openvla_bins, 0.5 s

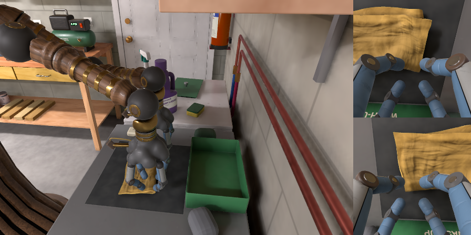R -86 206 733, 0 85 52, 75 -35 56, 44, tips 0 -31 179, 31 0 179, 0 32 179, -32 0 178. L -75 115 877, 0 85 52, -66 -39 64, 45, tips 0 32 179, 32 0 179, 0 -32 179, -32 0 179. Base. Camera 610, 0 -85 -52

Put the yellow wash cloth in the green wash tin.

131 143 139 128 128 128 57 128 128 128 128 128 128 128 128 128 128 128 128 127 145 138 128 128 127 58 128 128 128 128 128 128 128 128 128 128 128 128 128 128 128
